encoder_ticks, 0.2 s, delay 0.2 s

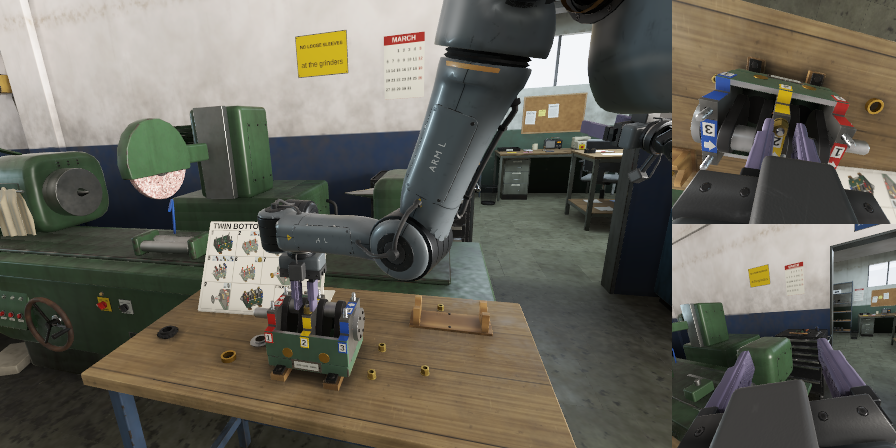R joints 20 54 -64 125 55 -19 23, 535 -206 1333, 97 16 19, 14 -98 10, 80. L joints 12 10 53 76 -78 -94 -169, 372 525 975, 0 1 -100, 24 97 1, 26. Torso joints 677. Base. Camera -355 419 1370, 96 3 -28, 2 -100 -5
2274,2664,1325,3467,2677,1835,2307,80,2189,2160,2647,2914,1162,974,124,26,677,0,0,2048

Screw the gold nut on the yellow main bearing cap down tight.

2274,2663,1325,3467,2677,1835,2307,80,2172,2123,2648,2973,1336,961,368,25,677,0,0,2048
